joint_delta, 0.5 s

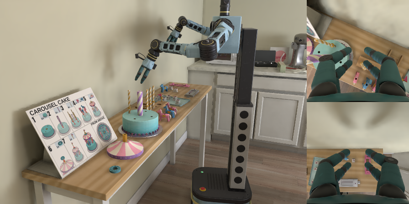R joints -21 70 37 123 -115 87 -57, 447 -453 1243, 48 -13 -87, -26 -97 0, 34, tips 19 -25 131, 19 25 131, -19 25 131, -19 -25 131. L joints 36 65 -41 105 -129 70 -48, 551 361 1121, 49 7 -87, 15 -99 0, 27, tips 19 22 131, 19 -22 131, -19 -22 131, -19 22 131. Torso joints 914. Base. Camera 235 1983 1483, 14 -95 -29, -99 -14 0

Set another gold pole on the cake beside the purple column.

R500500500500500500500501t500500500i500500500m500500500r500500500 L469437438624397532574501t500500500i500500500m500499500r500500500 B500500500
